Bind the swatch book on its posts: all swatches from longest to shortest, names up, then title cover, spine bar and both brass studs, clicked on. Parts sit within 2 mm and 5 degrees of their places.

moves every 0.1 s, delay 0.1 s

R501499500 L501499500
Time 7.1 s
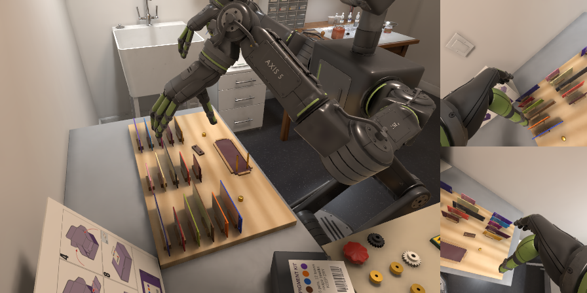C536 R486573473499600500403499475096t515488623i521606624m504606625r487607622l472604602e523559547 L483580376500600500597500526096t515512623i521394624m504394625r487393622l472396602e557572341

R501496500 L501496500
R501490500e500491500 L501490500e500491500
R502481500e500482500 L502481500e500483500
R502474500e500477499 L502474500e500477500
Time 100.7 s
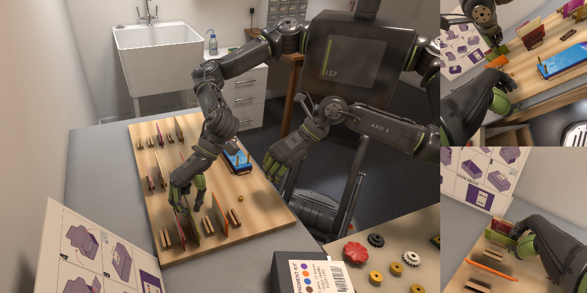C536 R483635366507595470407496465013t515533624i524561626m507561625r490540566l479539560e491592467 L541632399494599513591500541035t515478625i521429625m504428626r488427622l473425609e638597376

Ri500494499m500495500
Rt500504500i500494499m500495500
Rt500504500i500495500m500495500
Rt500504500i499500500m500498500
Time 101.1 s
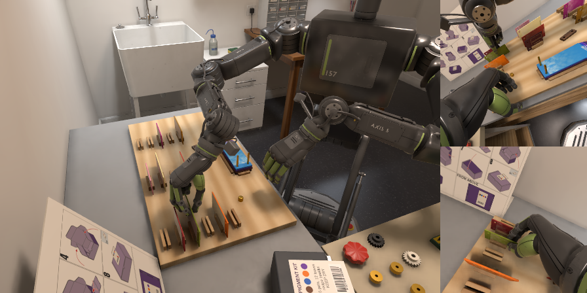C536 R483635366507595470407496465001t515538624i524554626m507554626r490540566l479539560e491592467 L541632399494599513591500541035t515478625i521429625m504428626r488427622l473425609e638597376

Rt500503499i499498499m499498499
Rt501509496i499496497m499496497r500500498l500500498
Rt501513495i499492497m499493496r500500497
Rt501513495i498493497l501500497
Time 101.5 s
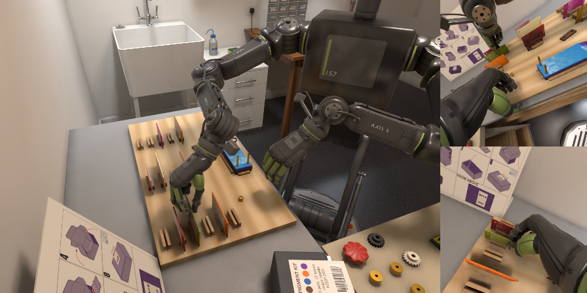C536 R483635366507595470407496465000t515539624i524553625m506554625r490540565l479539559e491592467 L541632399494599513591500541035t515478625i521429625m504428626r488427622l473425609e638597376

R501498501r500500497
Rr500500497l501500497
hold
Rr500500497l500500498
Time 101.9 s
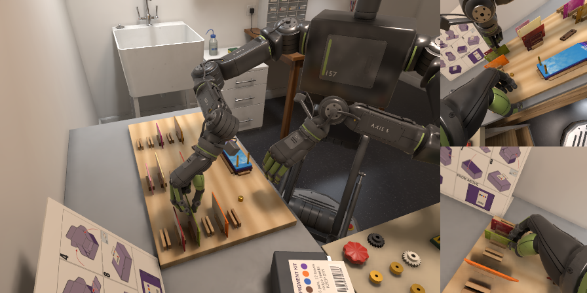C536 R483635366507595470407496465000t515540624i523553625m506553625r490540561l479539556e491592467 L541632399494599513591500541035t515478625i521429625m504428626r488427622l473425609e638597376

R501497501l500500498
R501493501r500500497l500500498
R501486500
R501473500r499501498l500501498
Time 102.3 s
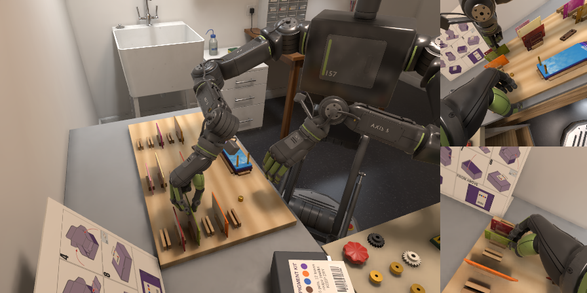C536 R483634366507595470407496465000t515540624i523553625m506553625r491540558l479540553e491592467 L541632399494599513591500541035t515478625i521429625m504428626r488427622l473425609e638597376

R502462502500501499500e496483498
R504461508502501495500e494480501
R506468516504500490500r500502499l500501499
R509481527507500483500
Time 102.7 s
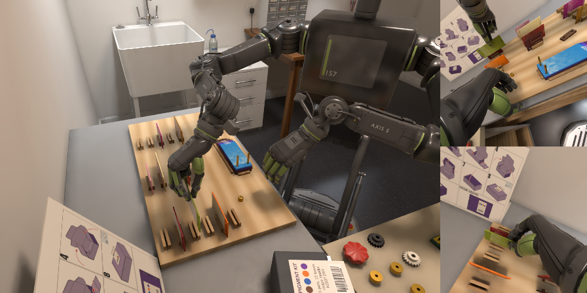C536 R484620368512595471406501465000t515540624i523553625m506553625r490541557l479541552e489584468 L541632399494599513591500541035t515478625i521429625m504428626r488427622l473425609e638597376

R511493536510501478500
R513500540511501475500
R514502540511501474500
R514502541512501474500
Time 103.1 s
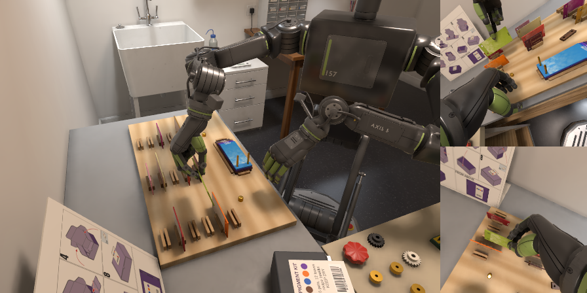C536 R489617383542589483412535469000t515540624i523553625m506553625r490542556l478541551e485584476 L541632399494599513591500541035t515478625i521429625m504428626r488427622l473425609e638597376

R514503541512501474500
R514503541511501474500
R515504541511501474500e496504522
R515504541511500474500
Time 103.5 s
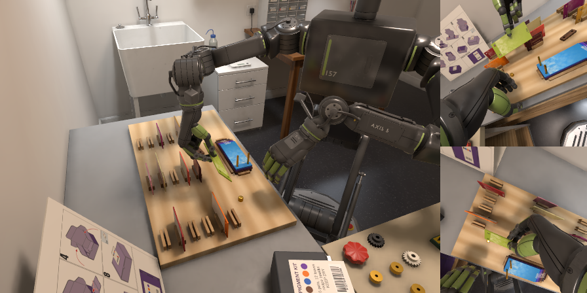C536 R496618401572569495431570479000t515540624i523553625m506553625r490542556l478541551e483586486 L541632399494599513591500541035t515478625i521429625m504428626r488427622l473425609e638597376

R515505541512500474500
R515507540512501474500
R514510538511501476500
R513515534509501479500
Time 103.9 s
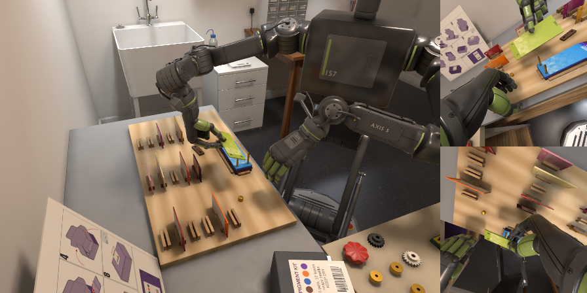C536 R503619418592538503462592493000t515540624i523553625m506553625r490542556l478541551e483589495 L541632399494599513591500541035t515478625i521429625m504428626r488427622l473425609e638597376

R511520527508501482500
R508519519506500486500
R506514512504500491500
R504506506
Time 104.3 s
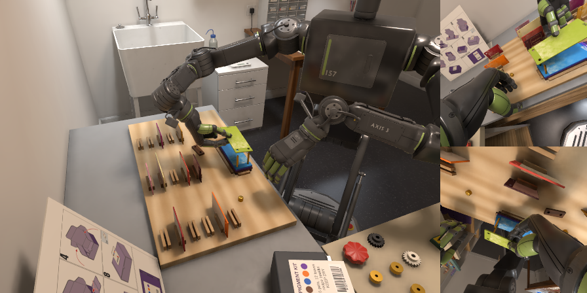C536 R507626429599515505485599502000t515540624i523553625m506553625r490542556l478541551e484594501 L541632399494599513591500541035t515478625i521429625m504428626r488427622l473425609e638597376

hold
R501499501
hold
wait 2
R501502500500500498500
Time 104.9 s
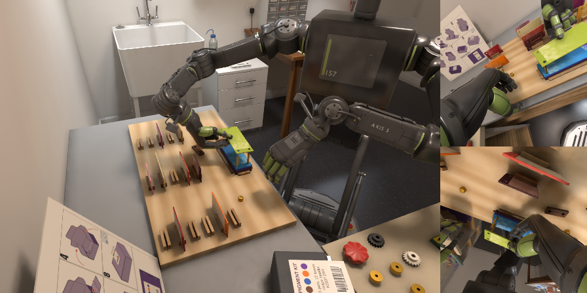C536 R507627430599513505487599504000t515540624i523553625m506553625r490542556l478541551e484594501 L541632399494599513591500541035t515478625i521429625m504428626r488427622l473425609e638597376

R501505500500500497500
R501507500501500497500
R501508500
R502507500501500500500t500512496
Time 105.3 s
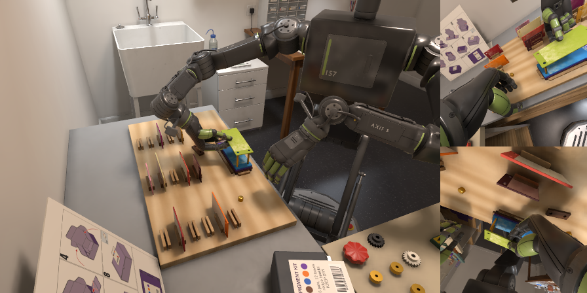C536 R507630430599509505491599504000t515540624i523553625m506553625r490542556l478541551e485596500 L541632399494599513591500541035t515478625i521429625m504428626r488427622l473425609e638597376

R501505500502500501500
R501502500504500502500
R501499500505500504500
hold
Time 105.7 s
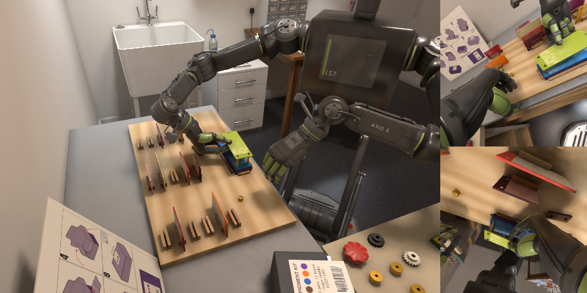C536 R507632429599511506489599509000t514540624i523553625m506553625r490542556l478541551e485596498 L541632399494599513591500541035t515478625i521429625m504428626r488427622l473425609e638597376

hold
hold
R502501501503500501500
R503503501506501502500
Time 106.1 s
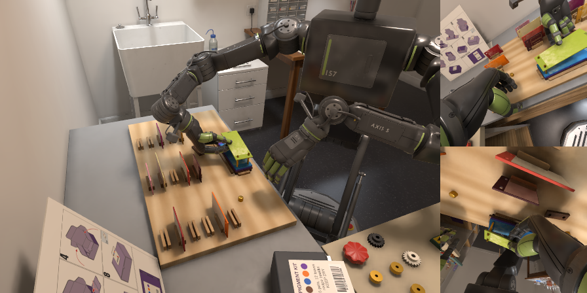C536 R507632429599513506487599511000t514540624i523553625m506553625r490542556l478541551e485596498 L541632399494599513591500541035t515478625i521429625m504428626r488427622l473425609e638597376

R503504501507501503500
R502503501507501503500
hold
R502500500
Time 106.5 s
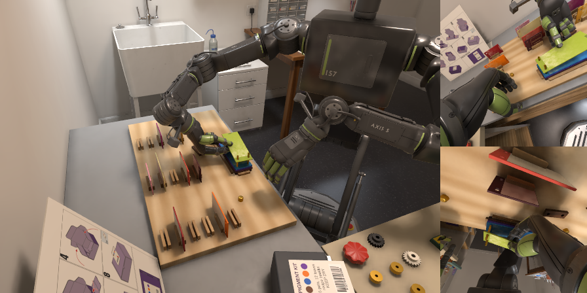C536 R507634430599515506484596521000t514540624i523552625m506554625r490542556l478541551e485596496 L541632399494599513591500541035t515478625i521429625m504428626r488427622l473425609e638597376

hold
hold
Rt501509497i500496499m500494498
Rt500503499i500499500m500498499
Rt500499500i500501500m500501500
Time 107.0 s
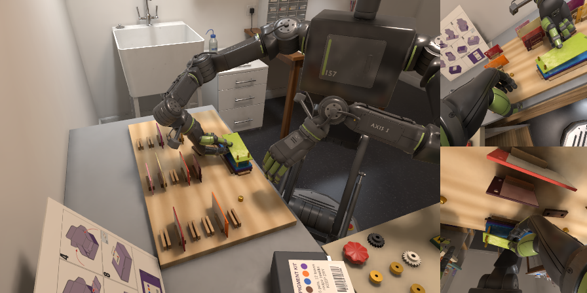C536 R507635430599515506484596521000t514539624i524553625m506554626r490542556l478541551e485596496 L541632399494599513591500541035t515478625i521429625m504428626r488427622l473425609e638597376

Rt500497500i500503500m500503500
Rt500495500i500505500m500505500
Rt501494500i500507500m500506499r500500503l500500503
R501499501t501496500i500505500r500499504l500499503
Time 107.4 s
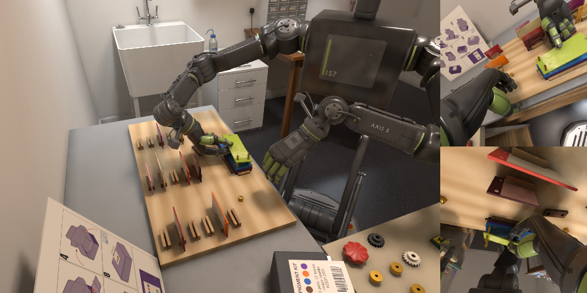C536 R508634430599515506484596521009t514535624i523558625m506559625r490542557l478541552e485596496 L541632399494599513591500541035t515478625i521429625m504428626r488427622l473425609e638597376

Rm500502500r500500505l501498506
Rr500499504
Rr500500503l500500503
R501499501r500500502l500500502
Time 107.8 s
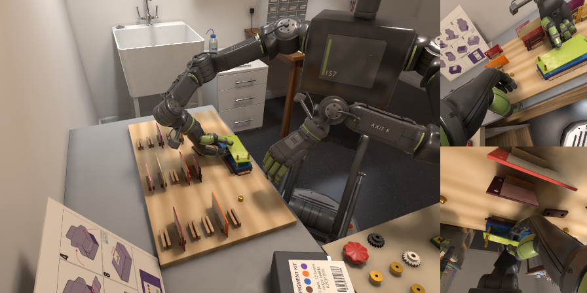C536 R507635430599516506484596521012t515533624i524560625m506561625r490541563l479539557e485596496 L541632399494599513591500541035t515478625i521429625m504428626r488427622l473425609e638597376

R500499503r500500502l500500502
R498499505500500501500
R495498509500500502500
R491498514499500503500r500499501
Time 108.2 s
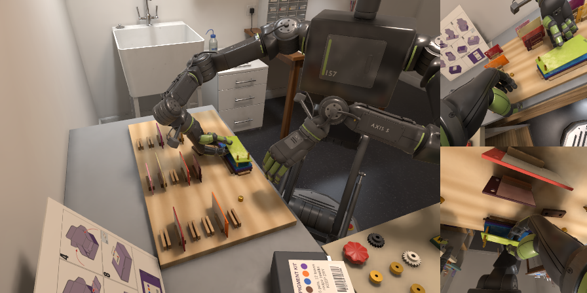C536 R506635432598517506482596521013t515533624i524560625m506561625r490541564l479539559e484595498 L541632399494599513591500541035t515478625i521429625m504428626r488427622l473425609e638597376

R488498518499500504500
R487497519498500505500r500499501
R486493515496500509500
R485489511494500514500r500500501
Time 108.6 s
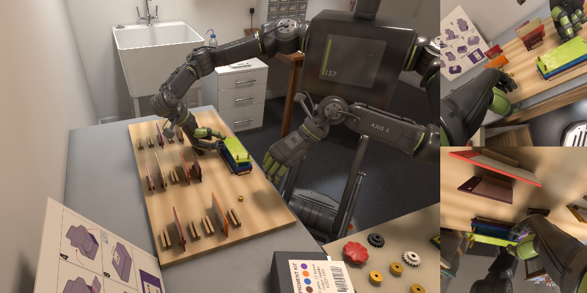C536 R500634439597525505474595517013t515533624i524560625m506561625r490540566l479539559e483591506 L541632399494599513591500541035t515478625i521429625m504428626r488427622l473425609e638597376

R486482505493500520500
R487478501491500524500
R487478496490499525500
R485480492489498525500
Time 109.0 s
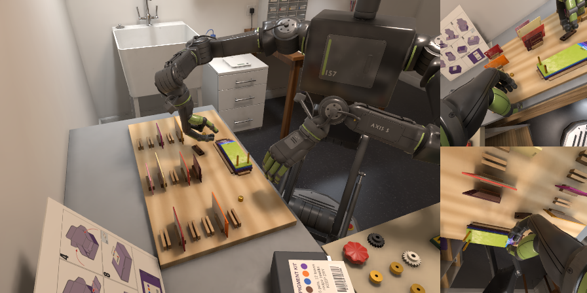C536 R493627439583556500444583506013t515533624i524560625m506561625r490540566l479539559e482583514 L541632399494599513591500541035t515478625i521429625m504428626r488427622l473425609e638597376

R481486486489497524500
R476491480488495524500
R472495477488494524500
R471497476487493524500e499496498
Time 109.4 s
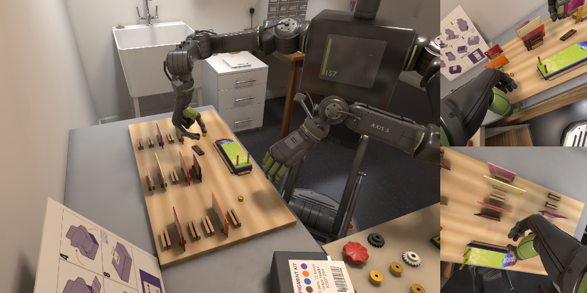C536 R481624431558581493419558489013t515533624i524560625m506561625r490540566l479539559e482581514 L541632399494599513591500541035t515478625i521429625m504428626r488427622l473425609e638597376

R471498476487493523500e499497498
R471498476487494523500e500501498
R472500477488494523500
R473503477488494523500
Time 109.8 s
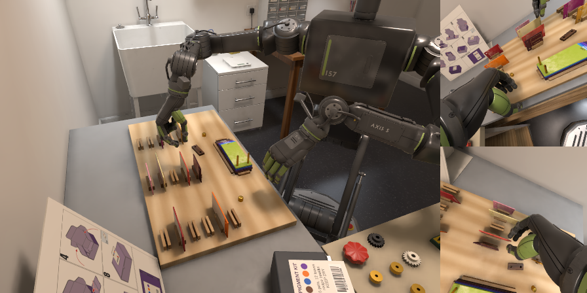C536 R467624420530594481407524472013t515533624i524560625m506561625r490540566l479539559e482581514 L541632399494599513591500541035t515478625i521429625m504428626r488427622l473425609e638596376

R476508480490495519500
R479512483492497515500
R485512489494498510500
R492510494496499506500
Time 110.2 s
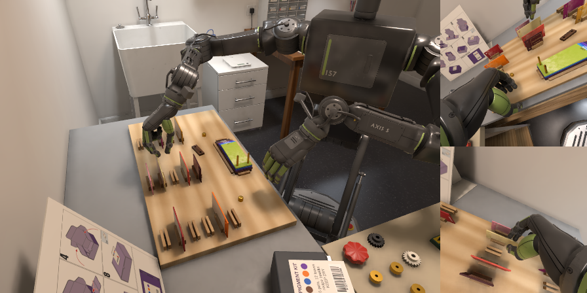C536 R457628412510595471406499465013t515533624i524560625m506561625r490540566l479539559e482584513 L541632399494599513591500541035t515478625i521429625m504428626r488427622l473425609e638597376

hold
R501501500500500501500
hold
hold
R501505499
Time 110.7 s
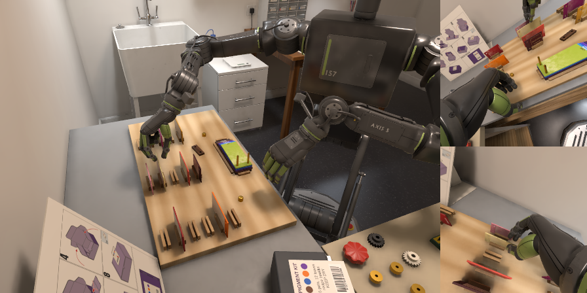C536 R456629412507595470406496465013t515533624i524560625m506561625r490540566l479539559e482585513 L541632399494599513591500541035t515478625i521429625m504428626r488427622l473425609e638597376

R500511499
R501513500499499500500
R501511501
R501506501500500500500
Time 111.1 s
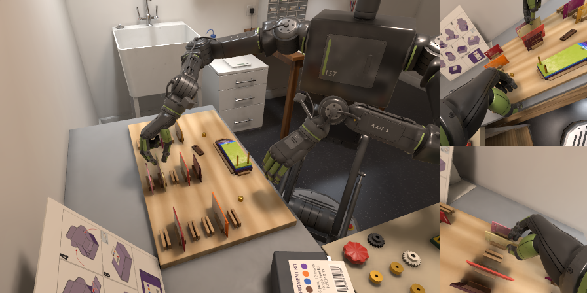C536 R456634411508595469407496464013t515533624i524560625m506561625r490540566l479539559e483587513 L541632399494599513591500541035t515478625i521429625m504428626r488427622l473425609e638597376

hold
hold
hold
Rt500504500i500496500m500495500
hold
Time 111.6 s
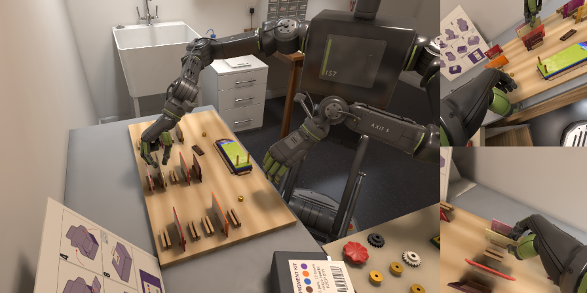C536 R456635411508595469407496465013t515533624i524560625m506561625r490540566l479539559e483587512 L541632399494599513591500541035t515478625i521429625m504428626r488427622l473425609e638597376

Ri500496500m500495500
Rt500504500i500495500m500495500
Rm500495500
Rt500503500i500495500m500495500
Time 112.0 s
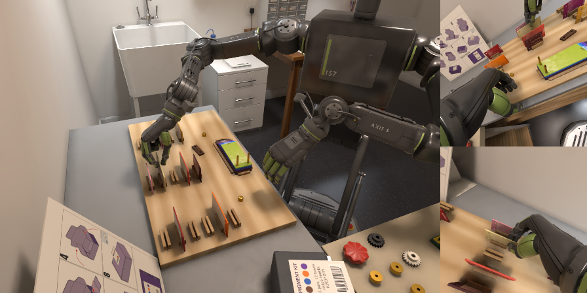C536 R456635411508595469407496465002t515538624i524555625m506555626r490540566l479539559e483587512 L541632399494599513591500541035t515478625i521429625m504428626r488427622l473425609e638597376

Rt500501500i500499500m500498499
Rt501507497i499497498m500496497r500500498l500500499
Rt501512495i498495497m499494496r500500497l500500497
Rt502514495i498494497m499493496l501500497
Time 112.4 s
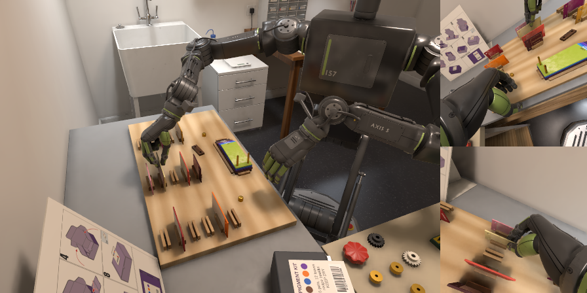C536 R455635411508595469407496465000t515539624i524553625m507553626r490540565l478539559e483587512 L541632399494599513591500541035t515478625i521429625m504428626r488427622l473425609e638597376

Rt501512496r500500497
Rr500500497l501501498
Rl500500498
Rr500500497l500500498
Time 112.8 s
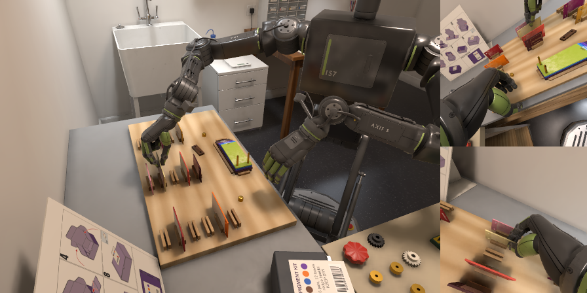C536 R455635411508595469407496465000t515540624i523553625m506553625r490540561l479540555e483587512 L541632399494599513591500541035t515478625i521429625m504428626r488427622l473425609e638597376

R501495501l500500498
R501490501r500501497l500501498
R501479500
R501466500
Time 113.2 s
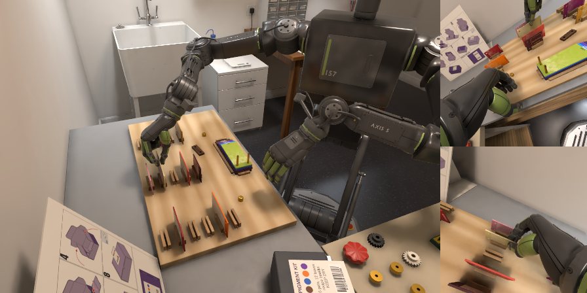C536 R455633411508595469407496465000t515539624i523553625m506553625r490541558l479540553e483586513 L541632399494599513591500541035t515478625i521429625m504428626r488427622l473425609e638597376

R505460501501500497500r499501498l500501498
R510463503503500493500
R516475506506501487500
R523489508509501480500r500502499
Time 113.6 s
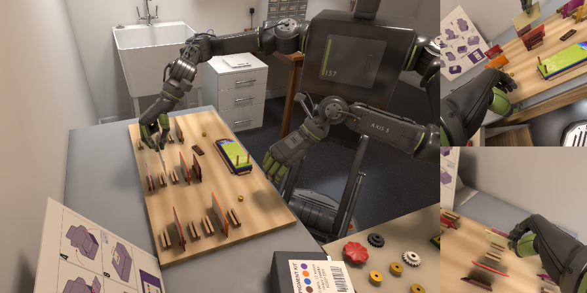C536 R458618412514595472406504465000t515540624i523553625m506553625r490542556l478542551e482582511 L541632399494599513591500541035t515478625i521429625m504428626r488427622l473425609e638597376

R528497509510501476500
R530500510511501475500
R531501510511501474500
R531501511511501474500e499500488
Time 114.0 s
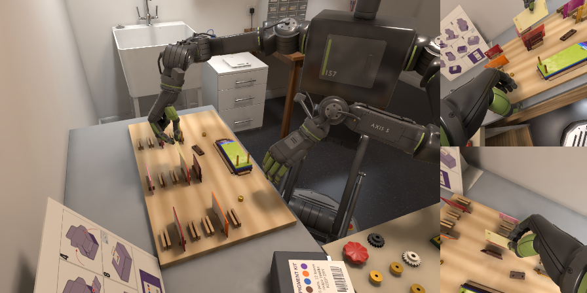C536 R471617417546587485414540470000t515540624i523553625m506553625r490543556l478542551e481583506 L541632399494599513591500541035t515478625i521429625m504428626r488427622l473425609e638597376

R531502511511501475500
R530503511511501475500
R530504511512501474500
R531504510512501474500
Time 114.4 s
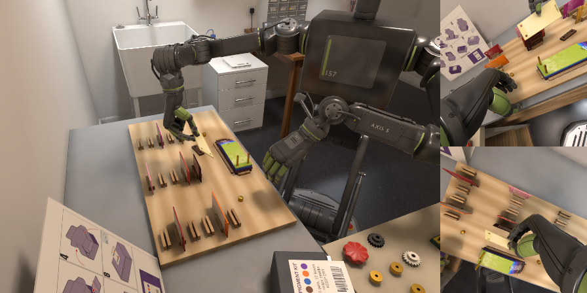C536 R485618422576565497435574480000t515540624i523553625m506553625r490543556l478542551e481584502 L541632399494599513591500541035t515478625i521429625m504428626r488427622l473425609e638597376

R531505511511501475500
R531507511510501476500
R529511511510501478500
R527518509509501481500
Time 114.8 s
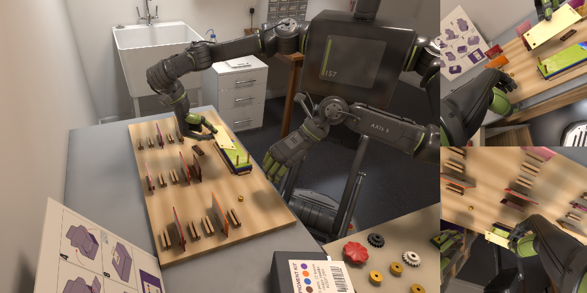C536 R498620426594534504467594495000t515540624i523553625m506553625r490543556l478542551e482589500 L541632399494599513591500541035t515478625i521429625m504428626r488427622l473425609e638597376

R521520507506501485500
R515516505504500490500
R509509504502500494500
R505503502
